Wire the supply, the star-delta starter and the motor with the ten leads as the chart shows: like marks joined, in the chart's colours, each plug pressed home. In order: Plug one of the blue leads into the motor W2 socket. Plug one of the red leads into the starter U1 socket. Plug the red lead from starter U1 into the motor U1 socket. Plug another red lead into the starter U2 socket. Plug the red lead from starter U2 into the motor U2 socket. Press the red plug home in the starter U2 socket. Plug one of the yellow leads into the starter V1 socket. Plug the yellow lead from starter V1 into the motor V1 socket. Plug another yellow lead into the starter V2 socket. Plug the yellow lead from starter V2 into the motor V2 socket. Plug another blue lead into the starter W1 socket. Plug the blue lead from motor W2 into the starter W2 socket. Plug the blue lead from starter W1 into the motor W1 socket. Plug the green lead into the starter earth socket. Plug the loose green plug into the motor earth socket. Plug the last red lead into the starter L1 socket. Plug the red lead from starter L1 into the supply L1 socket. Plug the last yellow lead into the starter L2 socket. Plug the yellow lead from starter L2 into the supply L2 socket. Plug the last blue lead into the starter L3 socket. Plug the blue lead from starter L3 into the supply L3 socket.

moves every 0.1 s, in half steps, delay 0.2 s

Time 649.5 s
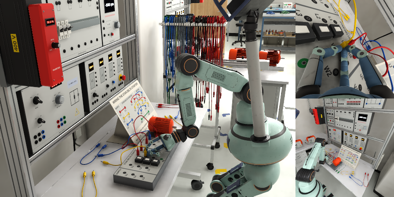C521 R495705590410537477468480593002t500483645i508504649m500499645e546596612

R496504499t500492501m480511507
Rt500496503i498498499m479509506
Rt500499502i498496498m480506505
Rt500502501i498495498m482503504
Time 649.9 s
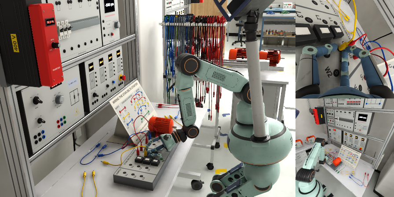C521 R495705590410537477468481593017t500468643i508506647m493504650e546596612

Ri498494498m483501503
Ri499494499m484500502
Rm486499501
Ri501496500m486499501
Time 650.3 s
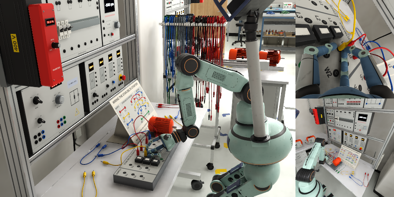C521 R495705590410536477469481593014t500469645i506503646m493502649e546596612

Ri502497501m487500502
R498508499i504498502m487501504
R496504499i505499502m487502505
R494498498i506500502m489502505
R492492498499498504500i507501501m491502504
